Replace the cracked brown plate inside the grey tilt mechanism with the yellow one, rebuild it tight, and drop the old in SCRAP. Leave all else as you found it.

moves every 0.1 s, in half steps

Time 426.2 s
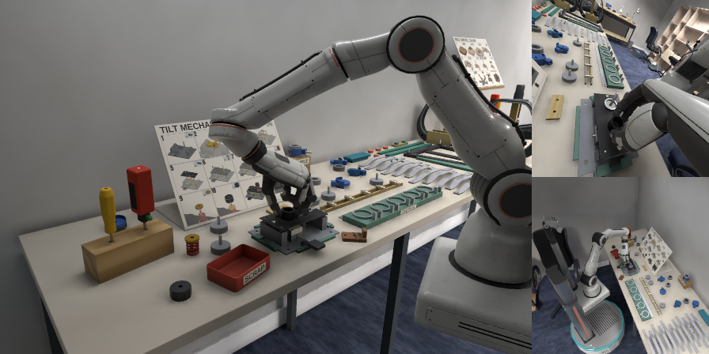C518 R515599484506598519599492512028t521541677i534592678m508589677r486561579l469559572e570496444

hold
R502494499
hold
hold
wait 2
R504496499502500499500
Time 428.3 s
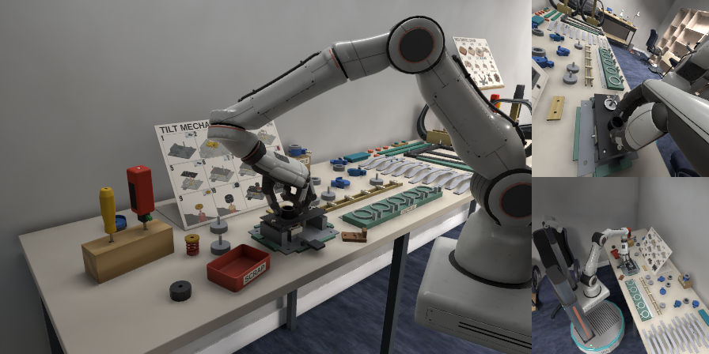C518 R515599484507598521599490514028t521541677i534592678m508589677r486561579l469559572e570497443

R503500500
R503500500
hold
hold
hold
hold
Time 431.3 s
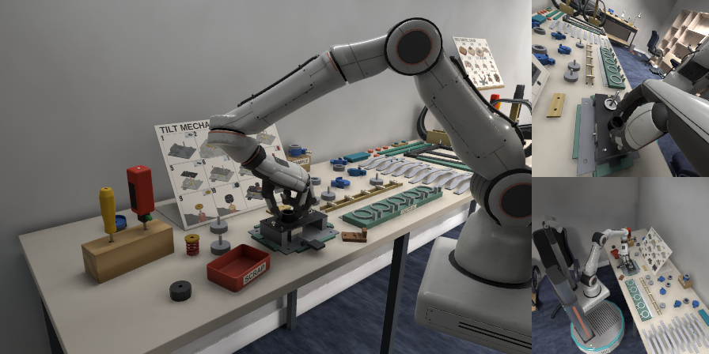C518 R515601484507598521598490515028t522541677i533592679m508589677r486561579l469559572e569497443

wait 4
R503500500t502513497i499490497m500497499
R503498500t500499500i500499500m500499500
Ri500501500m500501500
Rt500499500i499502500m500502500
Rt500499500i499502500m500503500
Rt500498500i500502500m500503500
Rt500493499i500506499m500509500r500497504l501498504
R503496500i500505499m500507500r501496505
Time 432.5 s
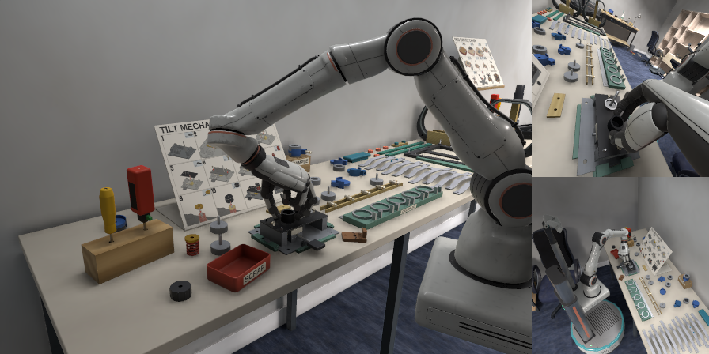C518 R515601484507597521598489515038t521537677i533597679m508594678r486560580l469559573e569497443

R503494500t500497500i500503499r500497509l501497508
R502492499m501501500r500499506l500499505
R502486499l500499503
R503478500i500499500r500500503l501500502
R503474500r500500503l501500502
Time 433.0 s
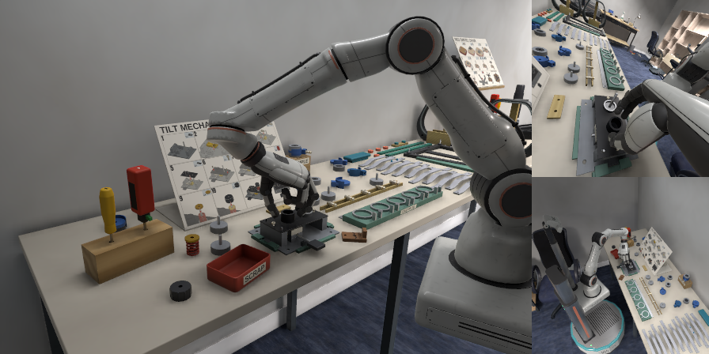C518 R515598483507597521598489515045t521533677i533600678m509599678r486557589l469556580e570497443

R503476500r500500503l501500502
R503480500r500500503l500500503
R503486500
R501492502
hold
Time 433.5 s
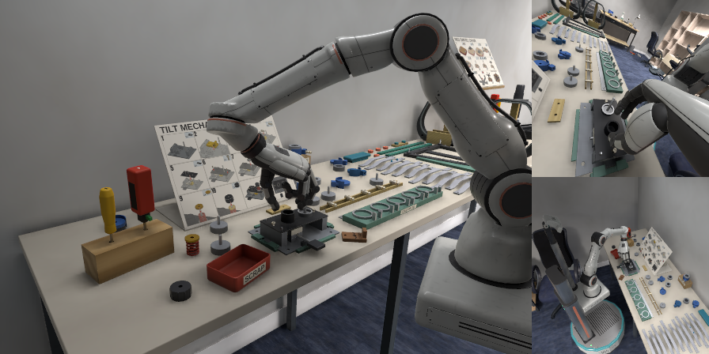C518 R515594483507597521598490515044t521534677i533599678m509599678r486557594l469556584e571495442

hold
hold
hold
R493492498498492501500t500494500i501506500m500506500
R481486492498482501500t500492500i501508500m500508500
R462474484497468500500i500507500
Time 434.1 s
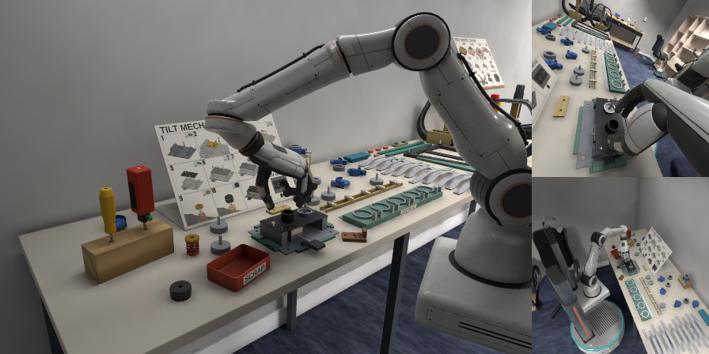C518 R512592482505598521597490524057t521528677i534605678m509606678r486557594l469556584e572495442

R441464478496456501500
R423454475494444502500
R413450472493434501500
R409448470493430501500
R409448470494432499500
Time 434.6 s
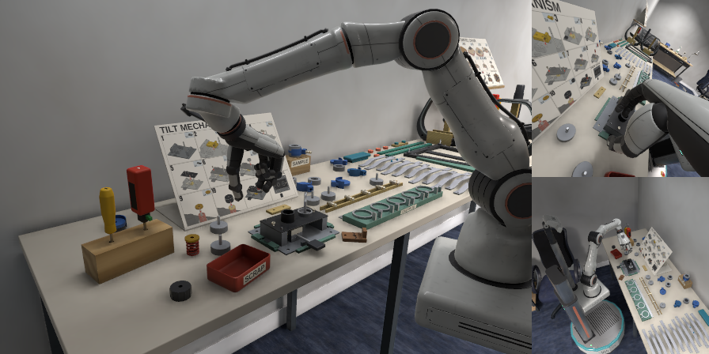C518 R489580475496599514568492573060t521526677i533607678m509607678r486557594l469556584e572495435

R407444470494430499500
R405446471494430499500
R405446471494430499500
R407448470494430499500
R405444471494430499500
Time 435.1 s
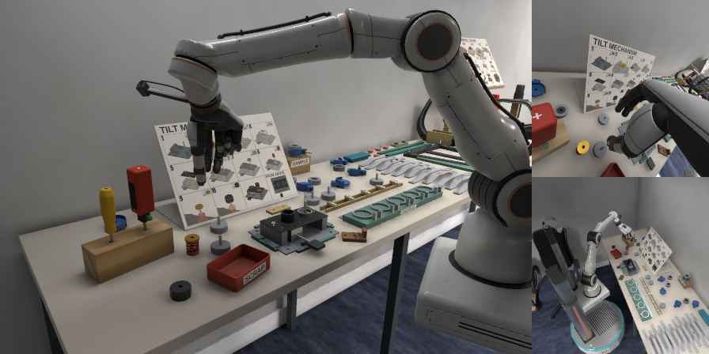C518 R462566466495600505510495599060t521526677i533607678m509607678r486557594l469556584e571495431

R407446470496432501500
R405446471497430500500
R405448471496430498500
R409454473496432498500
R419466476499436498500
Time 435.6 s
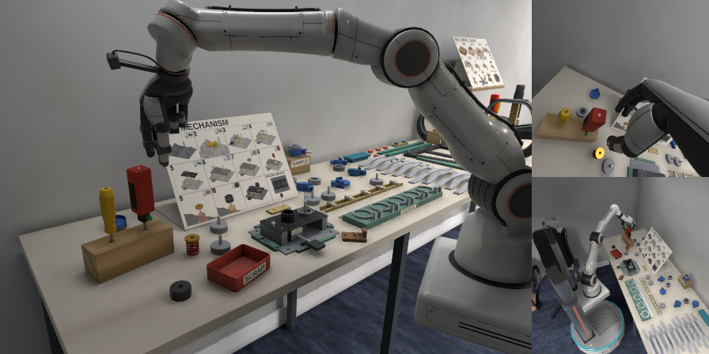C518 R438553458500600501448499585060t521526677i533607678m509607678r486557594l469556584e563502432

R437482482500444500500
R454498488500456503500
R476508496498474504500
R493510498498486504500
hold
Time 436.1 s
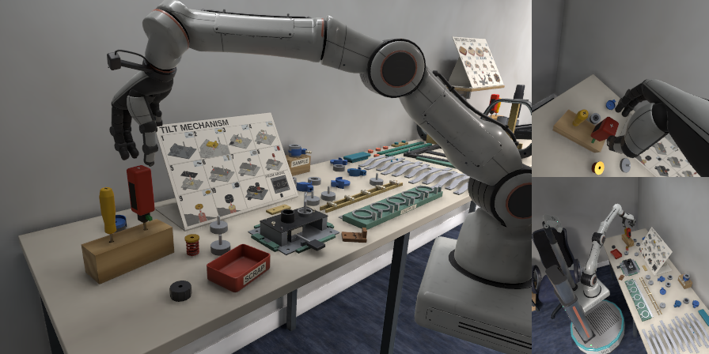C518 R429554455501600501425500566060t521526677i533607678m509607678r486557594l469556584e558507434

R501500502
hold
hold
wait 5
R504496502
hold
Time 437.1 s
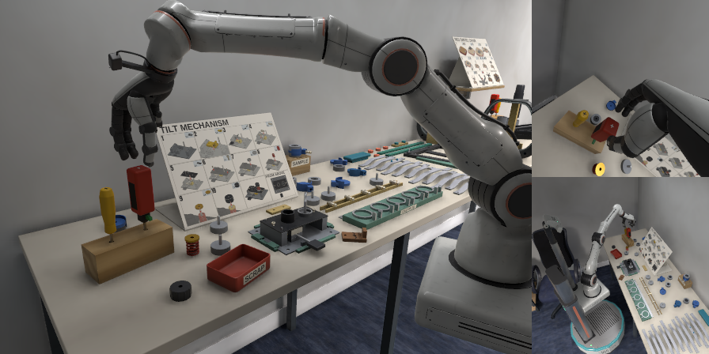C518 R429554455500600501425499567060t521526677i533607678m509607678r486557594l469556584e559506434

hold
hold
R503502500
R504506499502500499500
R504516499
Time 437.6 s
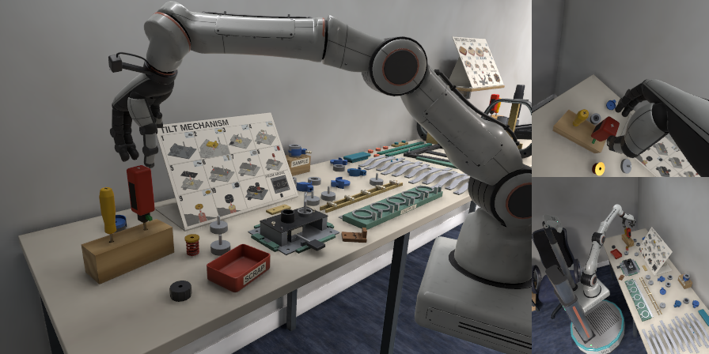C518 R429555455501600501425499567060t521526677i533607678m509607678r486557594l469556584e559506434

R503528500503500500500
R503542500
R503552500
R503550500
R503544500
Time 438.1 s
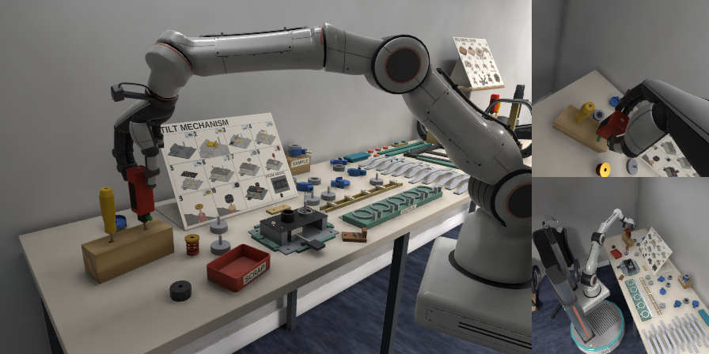C518 R429568455501600502425499567060t521526677i533607678m509607678r486557594l469556584e560505434

R504530499
R503518500
R503504500
hold
hold
Rt500505500i500498500m500498500
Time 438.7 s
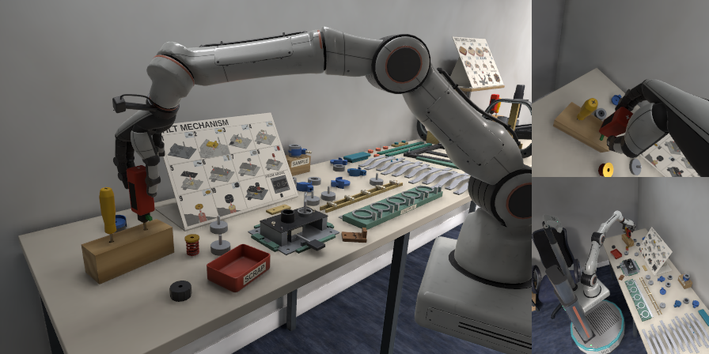C518 R429572455500600502425499567060t521526677i533607678m509607678r486557594l469556584e560505434

Rt500507500i500496500m500495500
Rt500507500i500496500
Rt500505500i500496500m500495500
Rt500504500i500496500m500495500
Rt500504500i500496500m500495500
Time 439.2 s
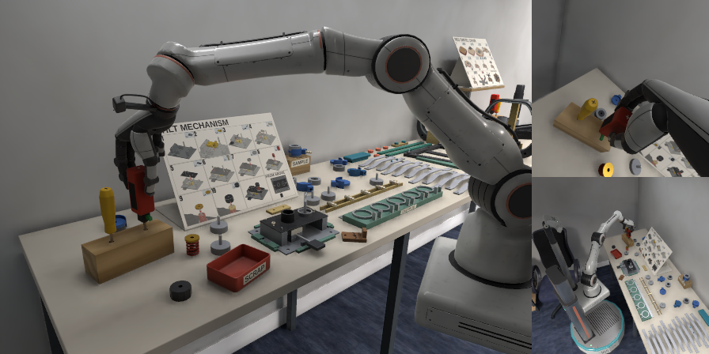C518 R429572455500600502425499567044t522535677i533601678m509599678r486557594l469556584e560505434

Rt500504500i500496500m500495500
Rt500504500i500496500m500495500
Rt500499500i500496500m500501500
Rt500501500i500501500m500499500
Rt501515497i500495499m499493498r500500498l501500499
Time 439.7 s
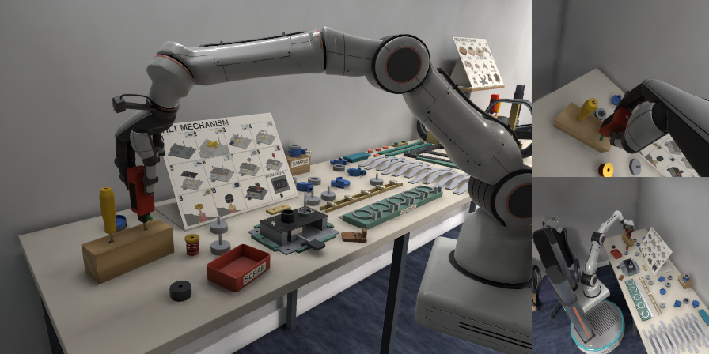C518 R429572455500600502425499567040t522536677i533598678m509597678r486557594l469556584e560505434

Rt502530491i499488497m499486495r500500496l501501496
Rt503539486i498482495m499481493r500500496
Rt503537487i498482495r500500496l501501496
R503492500i498481494m499480492r500500496l501501497
R503486500r500501496l501501497
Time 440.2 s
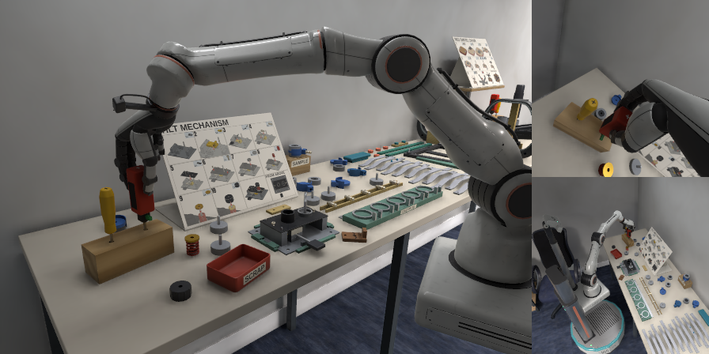C518 R429572455500600502425499567036t522540676i534596678m509596678r486557587l470558578e560505434

R503478500r500501496l500501497
R504468502
R503458503t503537487i497482495m499481493r500501496l500500497
R501448502r499501496l500501497
R503442500
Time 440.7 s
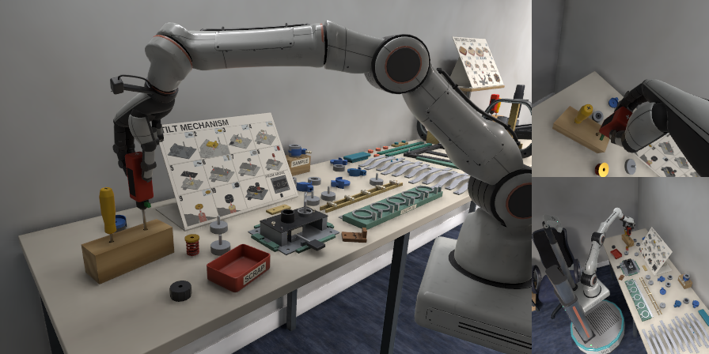C518 R429562455500600502425499567036t522540676i533597678m508596678r486559581l469559574e560505434

R503444500i498481495r499502498l500501498
R503450500
R503466500
R503476500500498500500
hold
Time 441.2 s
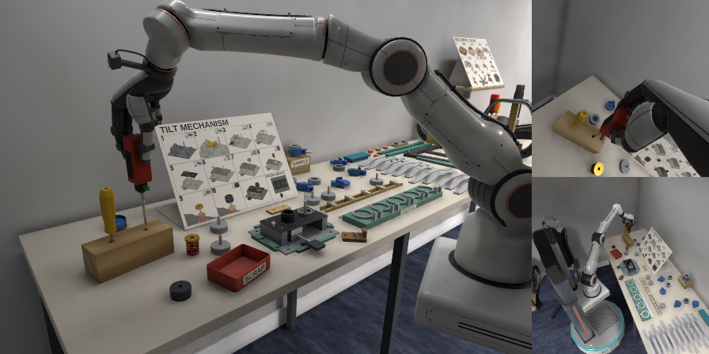C518 R429553455500600503425499566036t522540676i533597678m508596678r485560580l469560573e559506434

R504492502500500500500
R504496502
hold
hold
R503484500500506500500
R506472501500514500500
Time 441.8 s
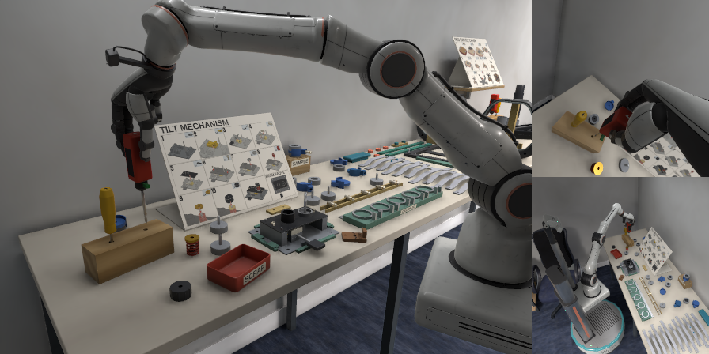C518 R429551455501600502427499569036t522540676i533597678m508596678r485560580l469560573e558507434

R520466502500526500500
R538466503500536500500
R561472505500546500500
R583484508500554500500
R602504508500558497500
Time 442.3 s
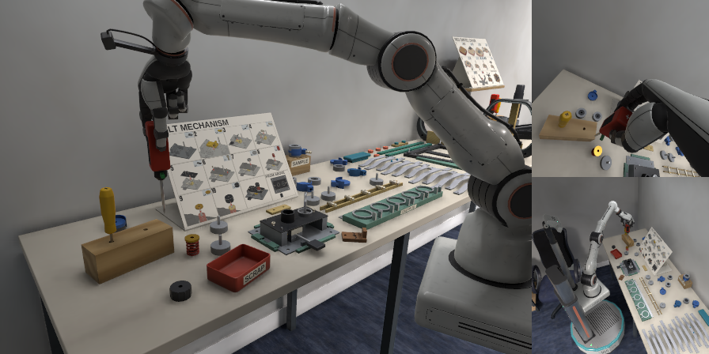C518 R443546456500600501461499592036t522540676i533597678m508596678r485560580l469560573e561504431

R613514509500558497500
R617520511499558496500
R617518511499558496500
R616520510501558494500
R617520508501560494500
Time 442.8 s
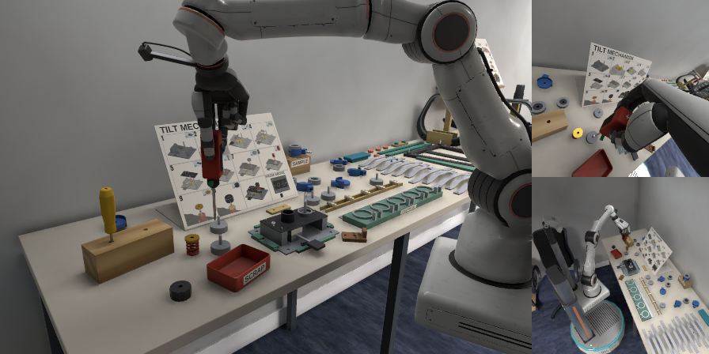C518 R473552459499600500514500599036t522540676i533597678m508596678r485560580l469560573e576492430

R616520510501560494500
R616520510499558496500
R616520510499558496500
R617518511499558496500
R615518513499558496500
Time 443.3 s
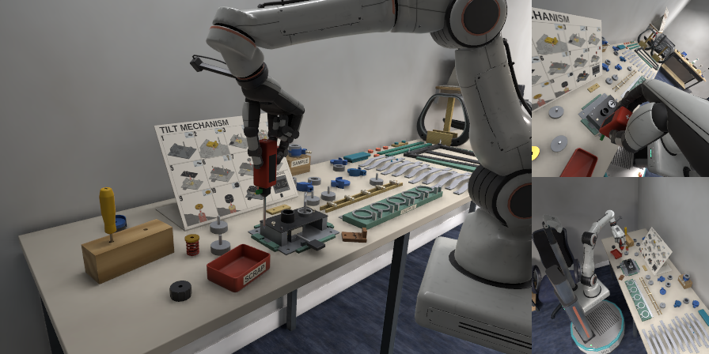C518 R503558461498600500563501578036t522540676i533597678m508596678r485560580l469560573e588485432

R616520510499558496500
R617520508498560494500
R617520508499560496500t502536487r500501499
R617520511501558494500
R617520511499558496500
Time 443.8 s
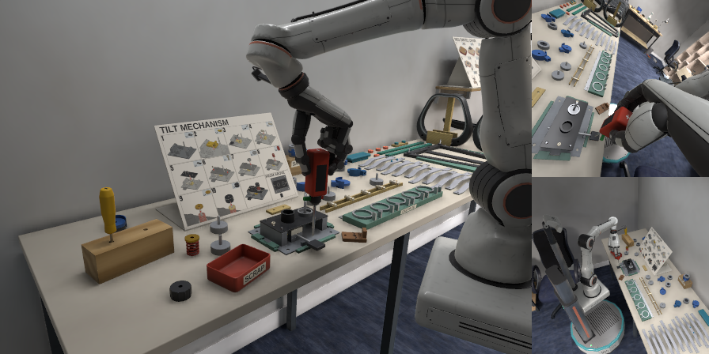C518 R533564463499600500594501534036t521540676i533596678m508596678r486561580l469560572e603480435

R616520510499560496500
R617520508499560496500
R614520508499558496500
R614520511499558496500
R604524509499558496500
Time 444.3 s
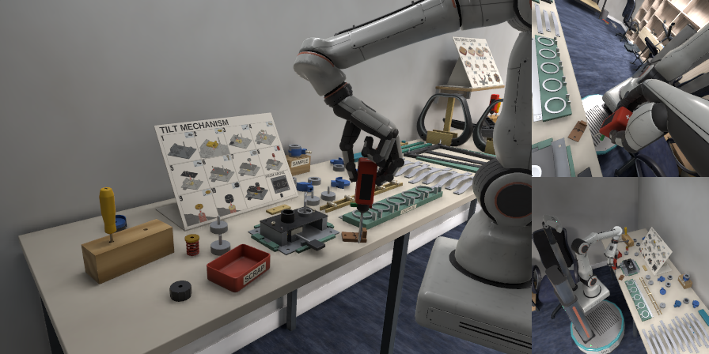C518 R563570465499600501598501479036t521540676i533596678m508596678r486561580l469560572e621477434

R596534508500558497500
R573550505500556497500
R552568504499556496500
R527580502499550496500
R511588501500546497500
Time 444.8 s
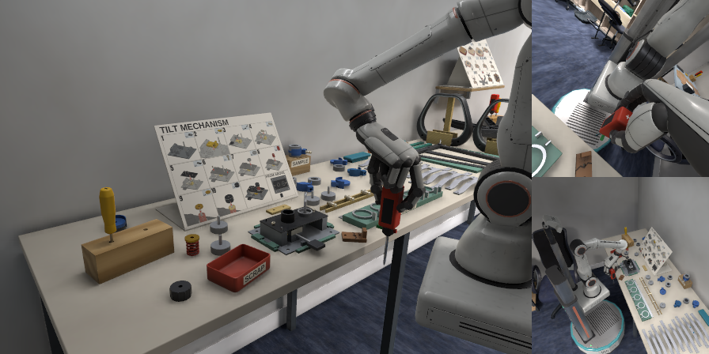C518 R578588466501600501575500434036t521540676i533596678m508596678r486561580l469560572e625477432

R503576500500534500500
R502556499500522503500
R502534499500510503500
R502516499
R500504500
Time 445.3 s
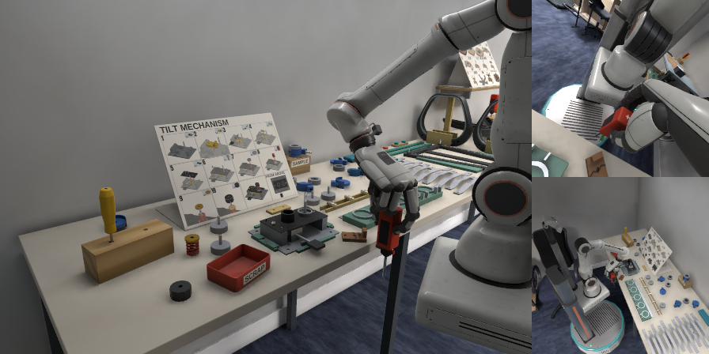C518 R578600466502600501565499424036t521540676i533596678m508596678r486561580l469560572e618478437

hold
hold
R503498500
hold
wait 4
R497498500
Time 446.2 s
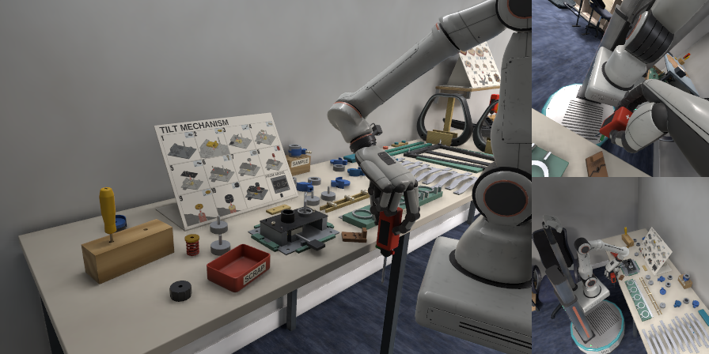C518 R578600466501600501565500424036t521540676i533596678m508596678r486561580l469560572e619478437

hold
R500498500
hold
hold
R498498501
R498498504
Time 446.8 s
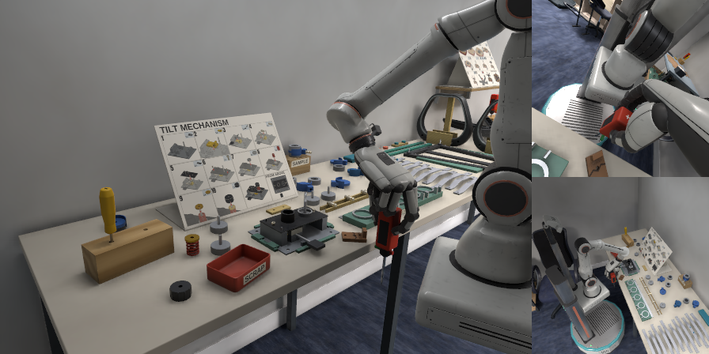C518 R577600466501600501565500424036t521540676i533596678m508596678r486561580l469560572e618478437

R495498507
R493498511
R490498513
R488498514503500500500
R490498513
